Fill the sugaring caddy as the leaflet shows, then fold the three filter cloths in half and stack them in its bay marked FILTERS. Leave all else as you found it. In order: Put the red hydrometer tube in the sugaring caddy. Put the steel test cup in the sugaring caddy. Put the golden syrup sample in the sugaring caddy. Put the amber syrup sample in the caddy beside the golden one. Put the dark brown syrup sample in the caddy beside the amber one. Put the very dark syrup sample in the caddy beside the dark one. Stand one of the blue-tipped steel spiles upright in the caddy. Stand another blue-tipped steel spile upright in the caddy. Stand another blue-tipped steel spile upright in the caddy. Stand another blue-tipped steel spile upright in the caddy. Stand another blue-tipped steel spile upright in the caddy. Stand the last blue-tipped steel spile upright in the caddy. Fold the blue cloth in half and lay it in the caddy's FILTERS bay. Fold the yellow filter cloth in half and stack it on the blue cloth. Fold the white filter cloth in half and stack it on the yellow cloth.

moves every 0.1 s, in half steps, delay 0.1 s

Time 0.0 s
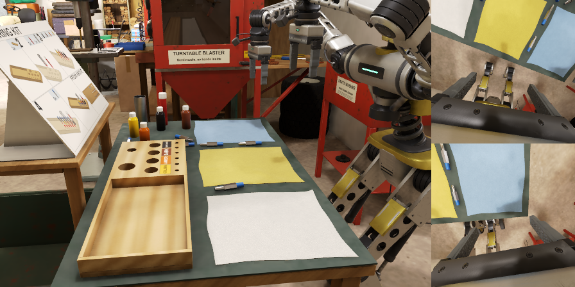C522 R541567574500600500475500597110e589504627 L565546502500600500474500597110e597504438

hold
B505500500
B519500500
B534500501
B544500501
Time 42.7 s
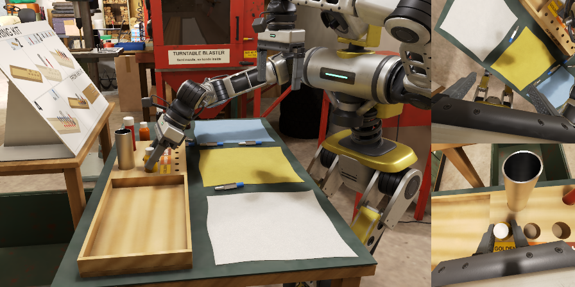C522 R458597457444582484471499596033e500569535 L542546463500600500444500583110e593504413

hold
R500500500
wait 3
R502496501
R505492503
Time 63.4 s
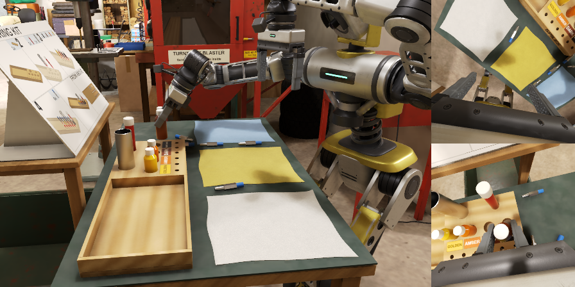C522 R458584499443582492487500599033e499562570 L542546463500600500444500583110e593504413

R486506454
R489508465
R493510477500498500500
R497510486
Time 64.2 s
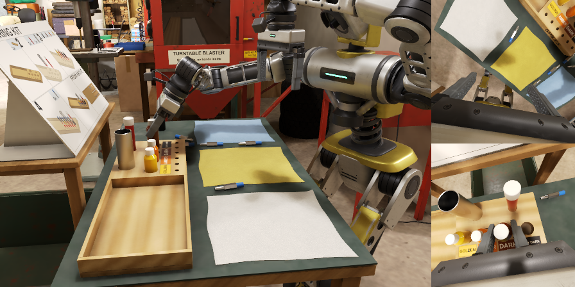C522 R454587487444582491483500599033e498563560 L542546463500600500444500583110e593504413

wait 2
R500500500
R500504500
R502508501
R502510501
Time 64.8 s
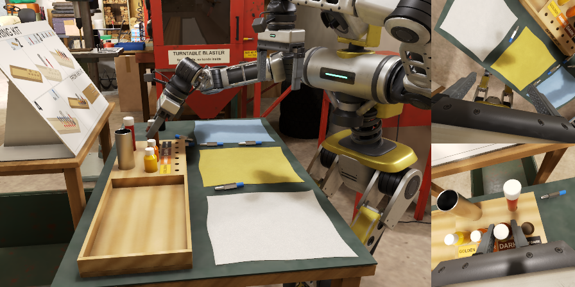C522 R454587487444582491483500599033e498564560 L542546463500600500444500583110e593504413

R500510500
R500510500
R500510500
R500510500
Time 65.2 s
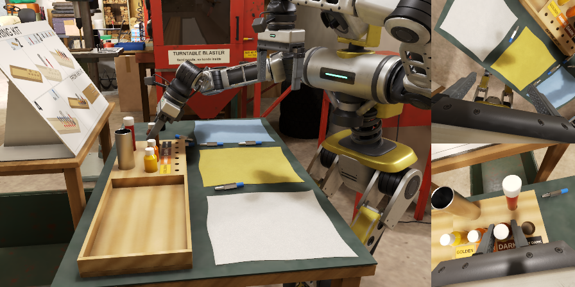C522 R454590487444582491483500599033e498565560 L542546463500600500444500583110e593504413

R500510500
R500512500
R500510500
R502510501
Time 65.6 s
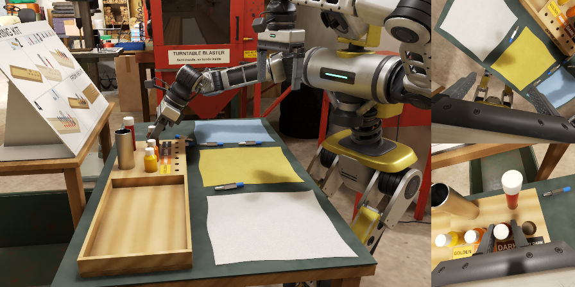C522 R454593487444582491483500599033e498566561 L542546463500600500444500583110e593504413

R502510501
R500510500
R500510500
R501510498
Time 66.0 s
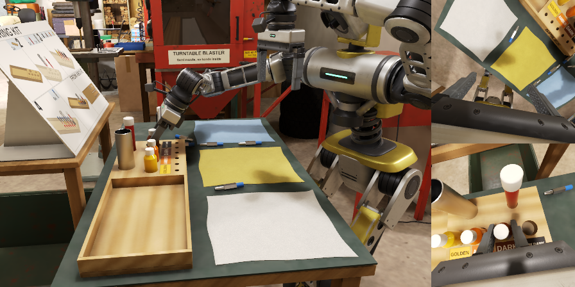C522 R454595487444582491483500599033e499566561 L542546463500600500444500583110e593504413

R501510498
R500510500
R502510501
R502508501
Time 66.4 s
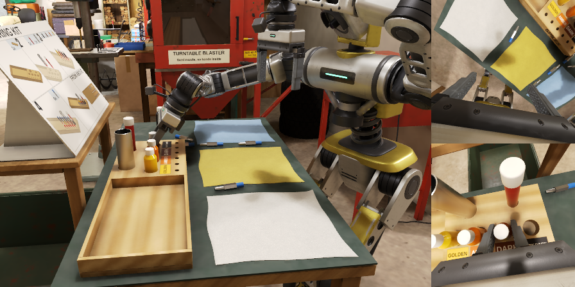C522 R454597487444582491483500599033e499567561 L542546463500600500444500583110e593504413

hold
R500500500500500500500
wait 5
R500500500500500500513
hold
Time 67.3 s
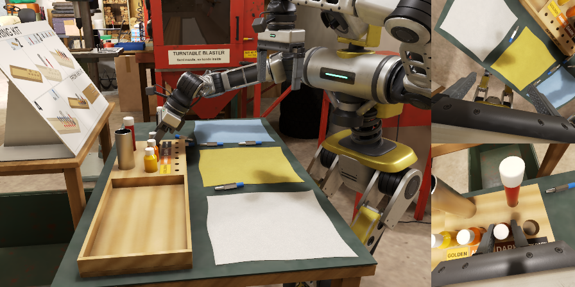C522 R454597487443582491483500599033e499567561 L542546463500600500444500583110e593504413

hold
hold
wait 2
R503498502
R506492501
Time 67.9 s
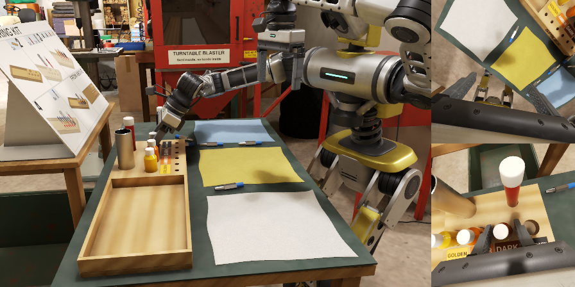C522 R454597487443582491483500599046e499567561 L542546463500600500444500583110e593504413

R511484502
R515476502
R521470504
R525464506
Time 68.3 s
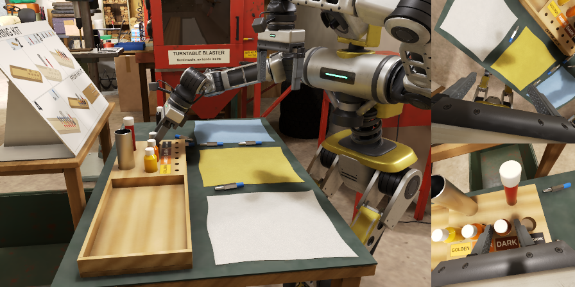C522 R457593488443582491483500599046e499566562 L542546463500600500444500583110e593504413

R525464516
R523468528
R517474544
R512480560501500498503
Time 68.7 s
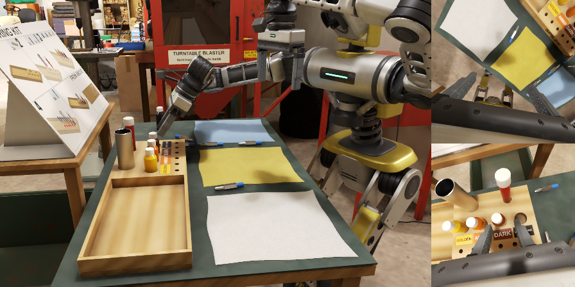C522 R462586492443582490483500599046e498564565 L542546463500600500444500583110e593504413

R507488575
R504494585500502500500
R499496589500504500500
R495498591501508498500
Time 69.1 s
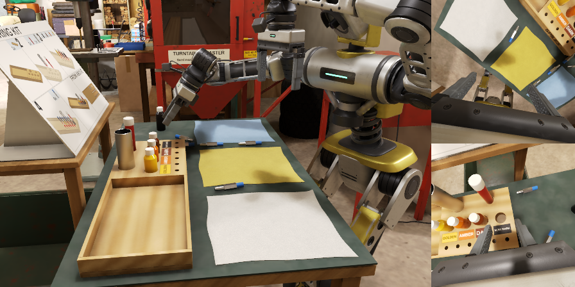C522 R463583509443582491484500599049e502561579 L542546463500600500444500583110e593504413

R491502594501510498500
R490504592500510500500
R488506591500510500500
R488506591500510500503
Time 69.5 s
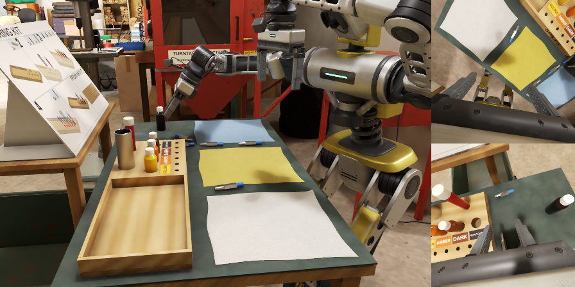C522 R461584528443582495491500600049e511555597 L542546463500600500444500583110e593504413

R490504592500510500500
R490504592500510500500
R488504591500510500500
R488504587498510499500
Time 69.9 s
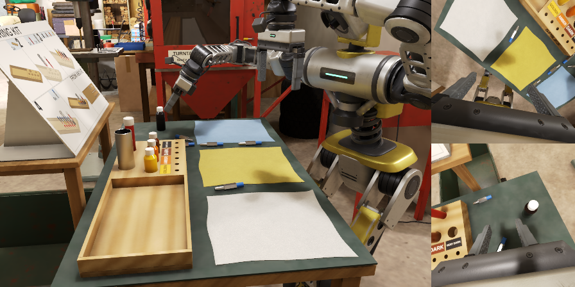C522 R459585546443582499497500600052e524546610 L542546463500600500444500583110e593504413

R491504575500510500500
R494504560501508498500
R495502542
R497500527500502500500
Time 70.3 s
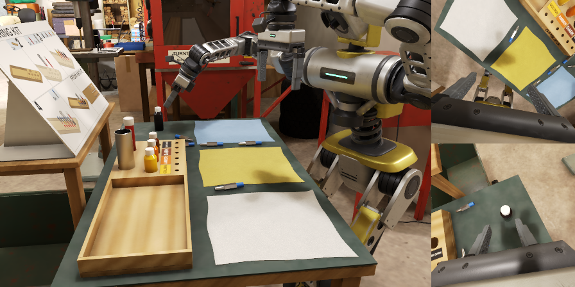C522 R457585563443582502504500600052e534538616 L542546463500600500444500583110e593504413

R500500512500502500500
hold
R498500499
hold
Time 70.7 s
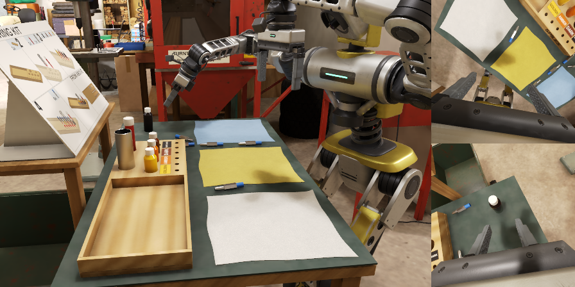C522 R457586565443582503505500600052e536537617 L542546463500600500444500583110e593504413

hold
R494502499
R488504497500498500500
R474508496500496500500
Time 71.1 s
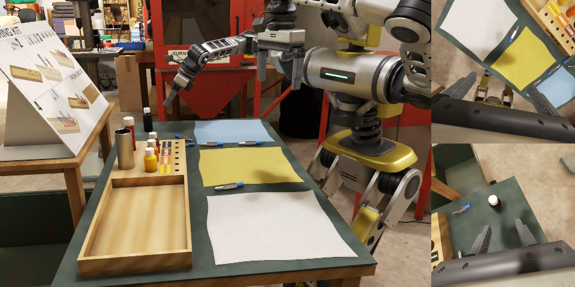C522 R456586565443582503505500600052e536537617 L542546463500600500444500583110e593504413

R465512492499496502500
R454516490501494503500
R450518490502494501500
R453522492500494500500
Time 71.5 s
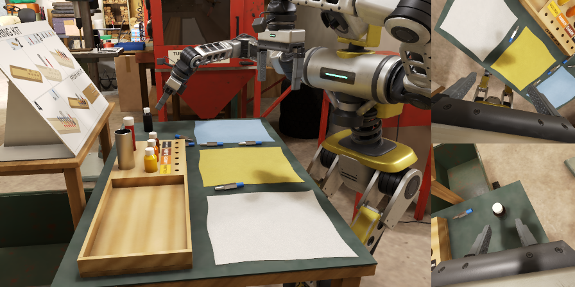C522 R447589564443582501501500600052e531541615 L542546463500600500444500583110e593504413

R458526495500496500500
R466530498
R471534498
R477532500
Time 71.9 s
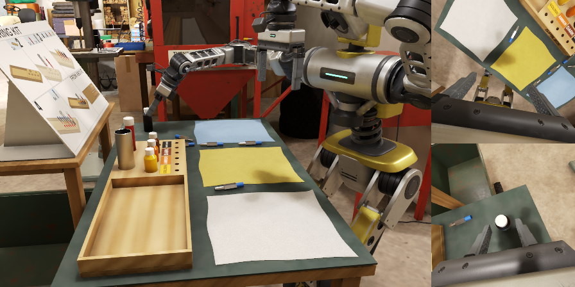C522 R439594562443582500499500600052e525546611 L542546463500600500444500583110e593504413

R481526500
R488518500
R493510500
hold
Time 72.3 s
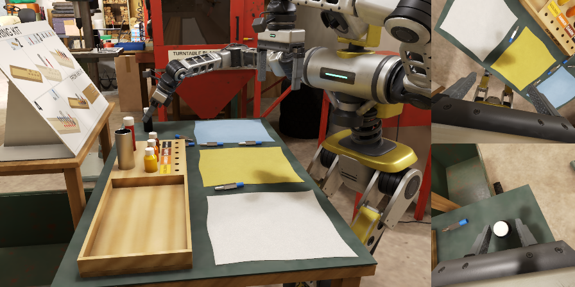C522 R435600562443582500499500600052e522549609 L542546463500600500444500583110e593504413

R498502499
hold
hold
R500500500500500500460
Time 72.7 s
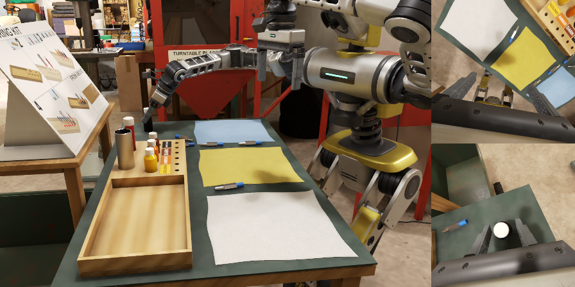C522 R435600562443582500499500600052e522549608 L542546463500600500444500583110e593504413

R500498500500500500460
R500500500500500500460
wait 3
R501494498
R502488497
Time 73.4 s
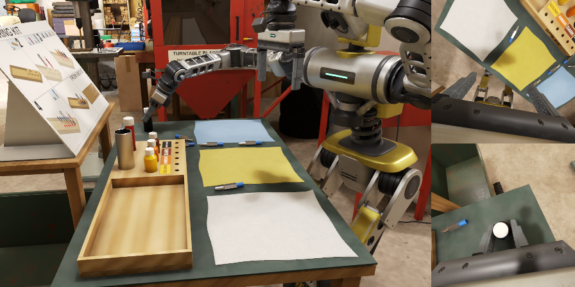C522 R435600562443582500499500600033e522549608 L542546463500600500444500583110e593504413

R501478494
R503470492
R503460488
R503452483
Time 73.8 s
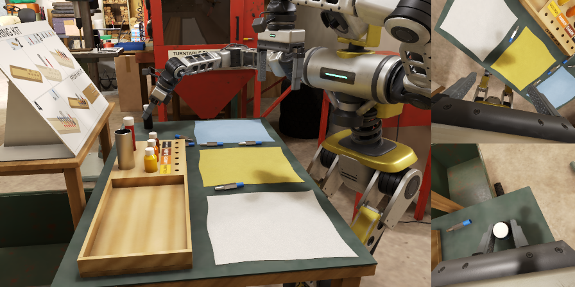C522 R435596561443582500499500600033e522549608 L542546463500600500444500583110e593504413

R506454475
R509462466500498500500
R512472454
R515480446499496502500
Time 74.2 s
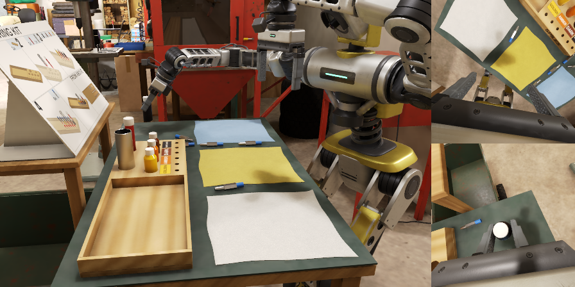C522 R437588557443582499499500600033e520550606 L542546463500600500444500583110e593504413

R518488433
R519496427500496500500
R522500424500494500500
R522500424500494500500e469514459
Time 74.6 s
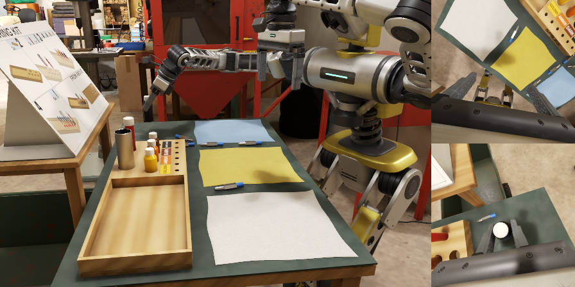C522 R441584542442582498496500600033e514554600 L542546463500600500444500583110e593504413

R523500422500494500500
R521498421
R523500422500496500500
R523500422500494500500
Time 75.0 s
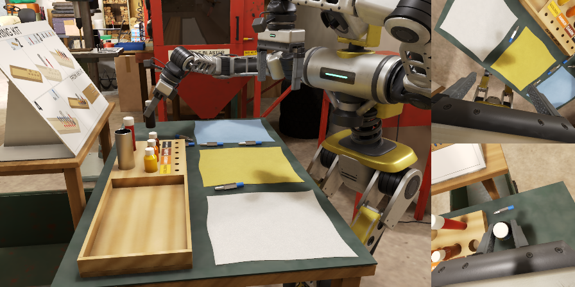C522 R445584526442582495492500600033e508557591 L542546463500600500444500583110e593504413

R520500426500494500500
R520502430500496500500
R516504440500496500500
R514508452
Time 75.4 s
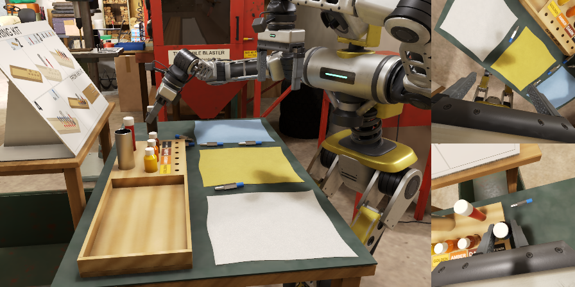C522 R450584510443582493489500599033e502561579 L542546463500600500444500583110e593504413

R508510468
R507510481500498500500
R503508492
R501506498
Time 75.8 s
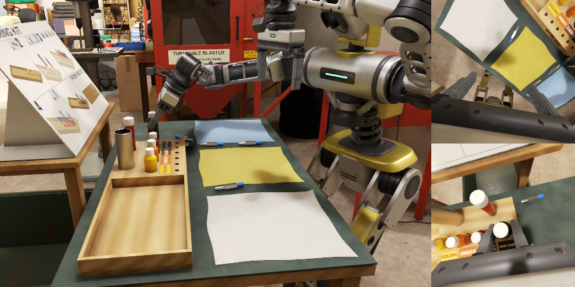C522 R452586502443582493487500599033e500562573 L542546463500600500444500583110e593504413

hold
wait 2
R500500500
R500504500
R502508501
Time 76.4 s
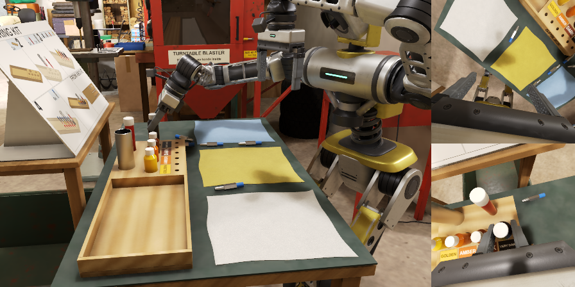C522 R452587502443582493487500599033e500563573 L542546463500600500444500583110e593504413

R502510501
R501510498
R501510498
R500510500
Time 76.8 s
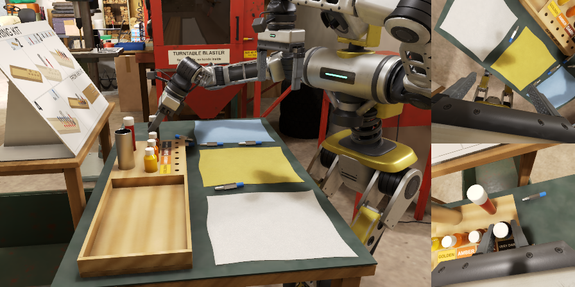C522 R452589502443582493487500599033e501563573 L542546463500600500444500583110e593504413

R500510500
R500510500
R500510500
R500510500
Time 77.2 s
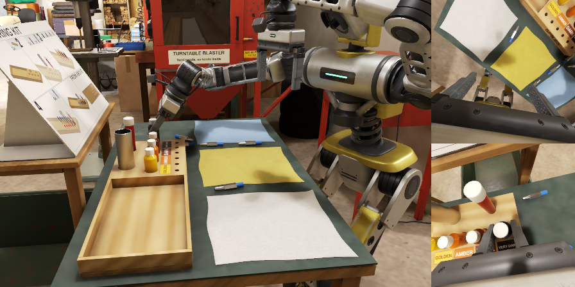C522 R452591502443582493487500599033e501564574 L542546463500600500444500583110e593504413

R502510501
R502512501
R500510500
R500510500
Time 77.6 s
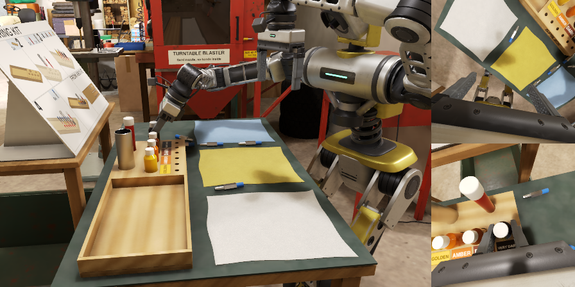C522 R453594502443582493487500599033e501565574 L542546463500600500444500583110e593504413

R500510500
R500510500
R500510500
R500510500
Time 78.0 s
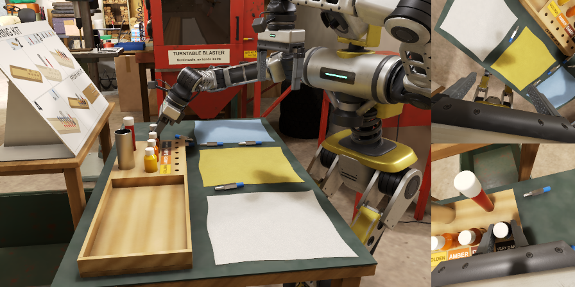C522 R452596502443582493487500599033e502566574 L542546463500600500444500583110e593504413

R500506500
R500506500
hold
R500500500
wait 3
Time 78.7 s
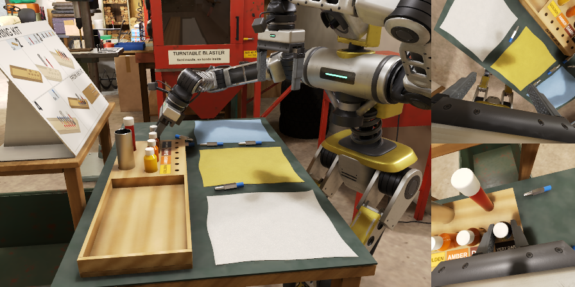C522 R452597502443582492487500599033e502566575 L542546463500600500444500583110e593504413

hold
hold
R500500500500500500513
hold
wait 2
